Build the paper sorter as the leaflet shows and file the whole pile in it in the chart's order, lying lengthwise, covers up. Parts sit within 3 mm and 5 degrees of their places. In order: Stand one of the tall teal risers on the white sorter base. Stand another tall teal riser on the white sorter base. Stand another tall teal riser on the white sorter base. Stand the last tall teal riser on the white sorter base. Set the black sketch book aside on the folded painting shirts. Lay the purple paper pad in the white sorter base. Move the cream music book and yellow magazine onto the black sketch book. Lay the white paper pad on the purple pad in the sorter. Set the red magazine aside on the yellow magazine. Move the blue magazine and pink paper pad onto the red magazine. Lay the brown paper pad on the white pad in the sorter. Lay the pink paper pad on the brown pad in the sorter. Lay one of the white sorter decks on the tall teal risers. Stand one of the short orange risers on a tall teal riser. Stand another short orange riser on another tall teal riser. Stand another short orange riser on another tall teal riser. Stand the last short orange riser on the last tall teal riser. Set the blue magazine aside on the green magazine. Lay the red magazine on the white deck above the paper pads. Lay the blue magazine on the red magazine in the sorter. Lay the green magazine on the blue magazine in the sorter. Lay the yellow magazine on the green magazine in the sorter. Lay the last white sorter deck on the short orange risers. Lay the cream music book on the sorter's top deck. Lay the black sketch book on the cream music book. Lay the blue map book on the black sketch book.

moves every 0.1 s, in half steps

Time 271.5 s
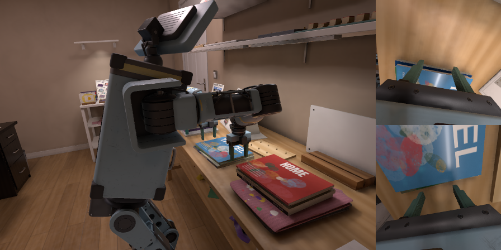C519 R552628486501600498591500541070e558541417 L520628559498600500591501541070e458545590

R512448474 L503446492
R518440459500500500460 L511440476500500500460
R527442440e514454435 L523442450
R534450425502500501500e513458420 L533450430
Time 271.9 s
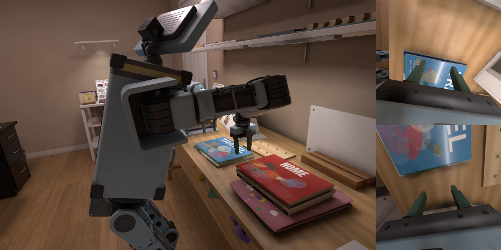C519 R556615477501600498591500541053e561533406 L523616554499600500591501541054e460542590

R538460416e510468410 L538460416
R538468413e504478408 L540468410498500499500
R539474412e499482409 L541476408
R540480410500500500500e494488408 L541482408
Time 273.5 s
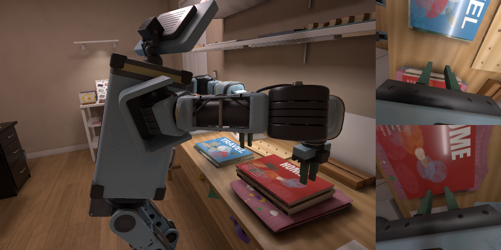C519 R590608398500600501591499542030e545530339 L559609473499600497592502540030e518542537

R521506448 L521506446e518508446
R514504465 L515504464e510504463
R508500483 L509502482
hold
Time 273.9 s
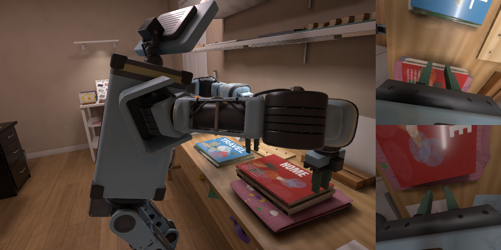C519 R594609390501600501591499542030e542531335 L562610464499600497592502540030e521543528

hold
hold
R500518500497502500540 L501516498503500500540
R499534502494502501500 L502532497504500501500
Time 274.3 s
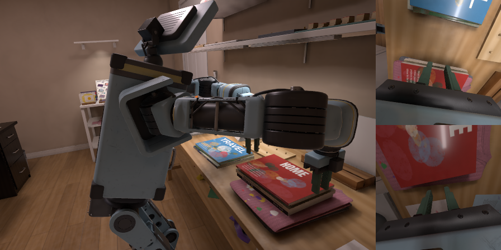C519 R594610390501600500591499541037e543532336 L563611464499600498592502540031e521544527

R500540503 L502538497504500501500
R500532503498500499500 L502532497
R498518506 L502520494500500500500
R495506506 L502506494
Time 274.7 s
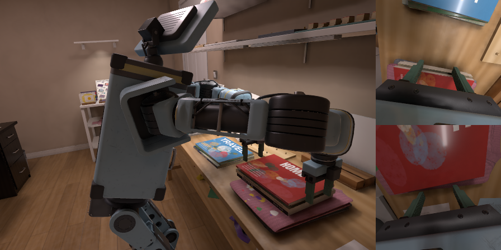C519 R593617391501600498591500541070e545534338 L563618463499600500592501540070e521548524

R494500511 L504500491
R494500515 L506500485
R495500516 L506500482
R494500515 L505500484
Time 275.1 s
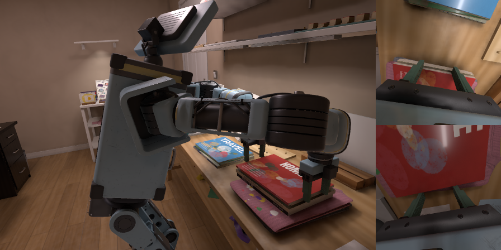C519 R593617392501600497592500540070e545534339 L564618461498600501591501541070e522548522

L505500484
R494500518
hold
L503500482
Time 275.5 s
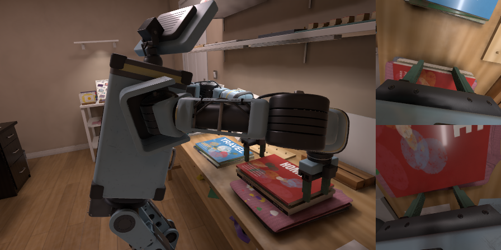C519 R592617392502600496592500540070e546534339 L564618461498600502591501541070e522548521

hold
L503500482494502498500
R494498518 L503498482
R494486518505498504500 L505486484
R492472521 L502472487
R485462536506500502500e502480507 L498462503
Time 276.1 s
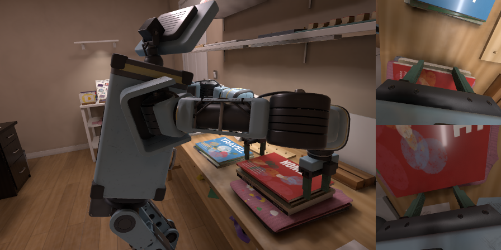C519 R592614393501600496592500540070e545533339 L564615462497600502591502541070e522547521

R475462554e510476517 L490460523494504498500
R467462578504502501500 L488460546494506498500
R460466593506504502500 L482464564494506498500e482474577
R459464602506504502500 L480464573494506498500e475472584
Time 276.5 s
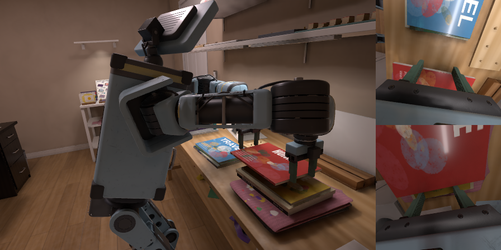C519 R586607407501600496593500536070e548529344 L560608477498600502593501538070e519542534

R455466604506504502500 L479466574494506498500e467478583
R456466605506504502500 L479466574494508498500e463482580
R455468604506504502500 L479466574494508498500e458484576
R456468605506504502500 L481466576494508498500e456484572
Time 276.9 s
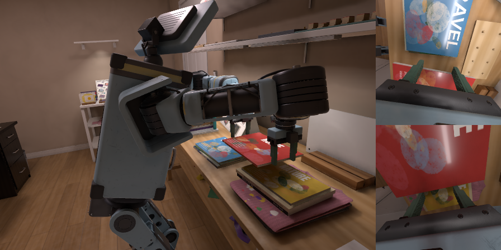C519 R578601425501600495595501532070e554524356 L555602496498600502594501533070e511537552

R455466606507504500500 L481466576494508498500e452484567
R455468604507504500500 L482468574493508500500e450486563
R456464605507506500500 L482464574493508500500
R456468605507504500500 L482468574494508501500
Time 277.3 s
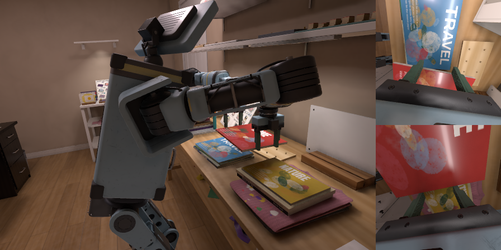C519 R569595444500600495596501527070e558520371 L550596516498600502596502528071e499534567

R458466606507504500500e509480582 L482466574496508499500
R456466605507506500500e503478585 L482468574496508499500
R455464606508506499500e499480584 L482468574496508499500
R455466606508504499500e495484586 L480468573494508501500
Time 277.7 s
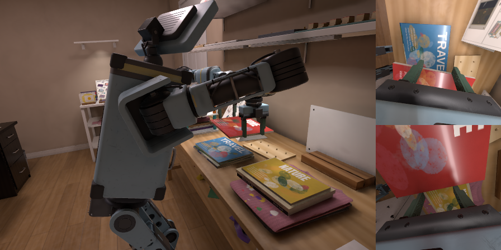C519 R562590461500600495598501522070e559516388 L546590534498600503597501523071e487532578

R456468605507504500500e491488588 L480468573493508500500
R458466606508504499500e485484586 L482466574493508500500
R457466608508504499500 L479466574494508501500
R457464608507504500500 L477466573494506501500
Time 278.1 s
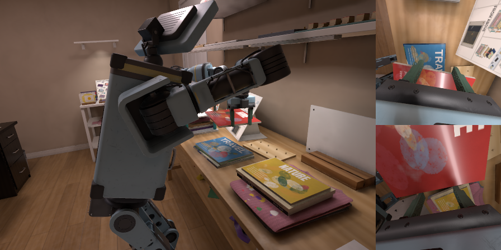C519 R553583483500600494599501517070e557514407 L541583556498600502598501518071e474531585

R456464605508504499500 L479466572494506501500
R459468597508504499500e468492579 L482470564494506501500
R465472586508502499500e467492570 L485474554494506501500e467494510
R474476571e473494552 L488478536e479490504
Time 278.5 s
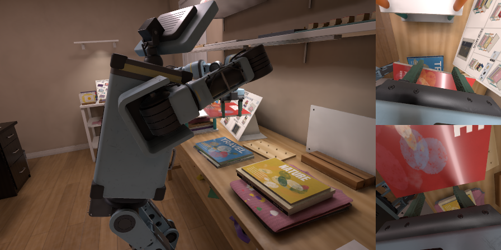C519 R546578499500600495599501513070e550512424 L536578573499600502599501514071e464530588

R480482553508500499500 L491482518
R488490533 L497492500
R493494522
hold
hold
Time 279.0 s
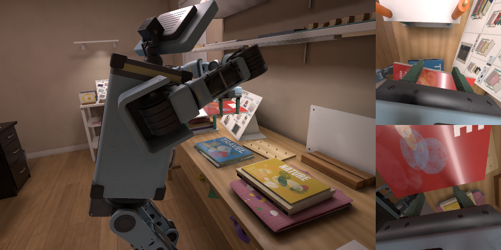C519 R544576503500600495599501513070e548512429 L535577576499600502599501514071e462530589

hold
B500502501
B501505502
B502509503
B503512504
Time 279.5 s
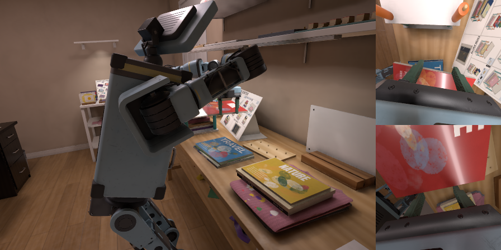C519 R544576505500600495599501513070e548512431 L534577579499600503599501514071e461530591

B503516505
L503496482 B504519506
B505522507
B505525509
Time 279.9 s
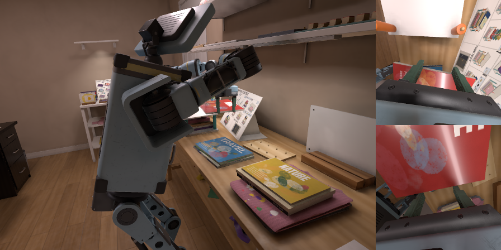C519 R542576515500600495599501515070e547512441 L531577588499600503599501516071e457530599

B505528510
B506531510
B507533511
B507534511
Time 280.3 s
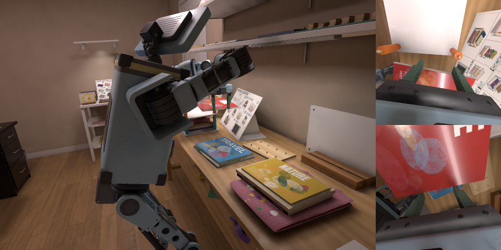C519 R538576531500600495598501518070e545512458 L524577605498600503598501519071e450530613

B507535512
B507537512
B507538513
B507538513
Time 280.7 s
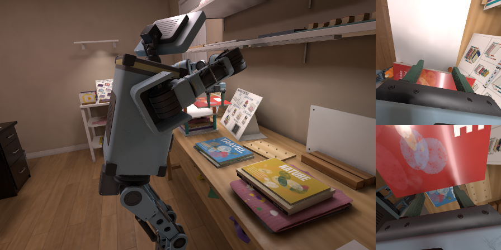C519 R532576551500600495598501522070e543512478 L516577623498600502597501523071e442530629

B508538513
B508538513
B508538513
B507537512
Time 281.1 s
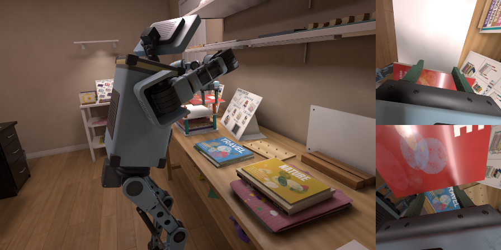C519 R526577571500600495597501526070e539512498 L507577643498600502596501527071e433530646

B507536512
B507534512
B506532511
B506530510
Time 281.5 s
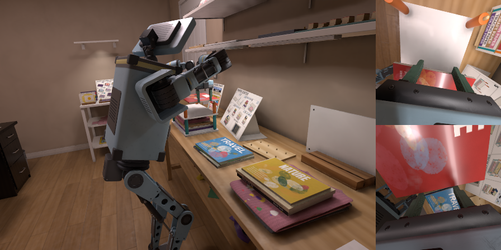C519 R519577589501600495596501529070e535512517 L498577661498600502595501530071e423530660

B506528509
B505525508
B504522507
B504519507
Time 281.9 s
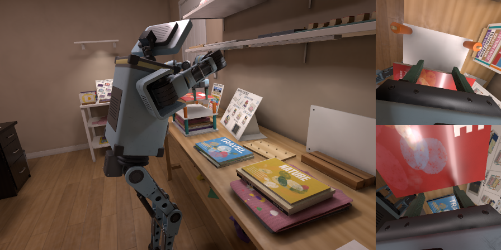C519 R514577603501600495595501531070e532512530 L491577673498600502595501533071e416530671

B503516506
B502512504
B502508503
B501505502
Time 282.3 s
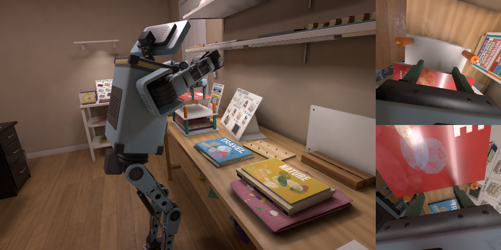C519 R511577609501600495594501533070e530512537 L487577680498600502594501534071e413530676

hold
hold
R489506512 L503508480494502498500
R487522510508500499500 L503524480494504498500
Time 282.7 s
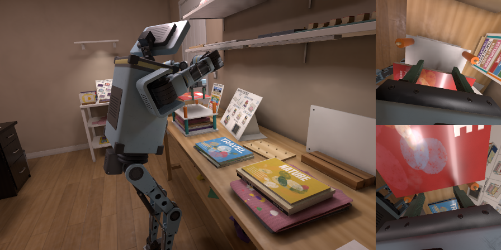C519 R511577609501600495594501533070e530513538 L486578679498600502594501534071e412530677

R486540512 L504542481
R489550514 L504554481
R492562514 L506564482
R494566515e500528510 L506568482
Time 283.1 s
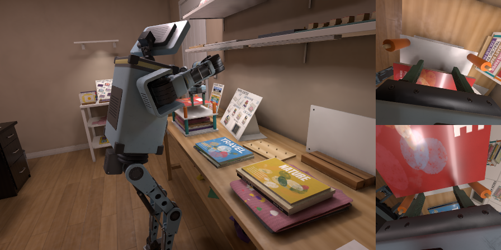C519 R510589609502600495595500532070e531519539 L486589679498600502594501534071e411534677

R494560515 L506562482
R494548515 L507550480494504498500
R494536515 L507538480
R495524514 L506526482
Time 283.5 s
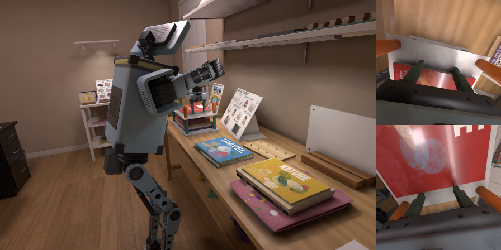C519 R510600609502600495595500533070e531524540 L486600679499600502594501534071e411538677

R496510512 L506514485
R496502509 L504504488
L503502490
hold
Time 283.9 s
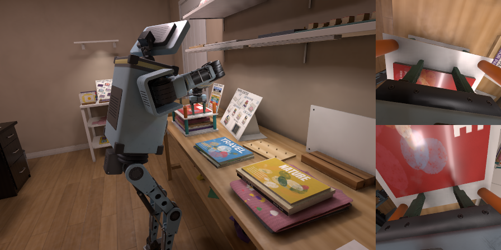C519 R510603609501600497595500533070e532525540 L486603679499600502594501534071e411539677

hold
R499500502 L502500497
R501498496 L499498504
R503492490 L496492512
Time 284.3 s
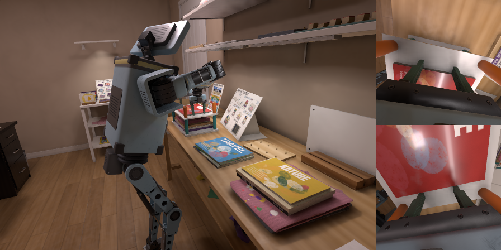C519 R510603609501600498594499533070e533525539 L486603680499600500595501533070e411539677

R506484485 L494484515e490488500
R505472486 L494470511500500500500
R504458488 L494454511
R505440484e506460479 L494432511
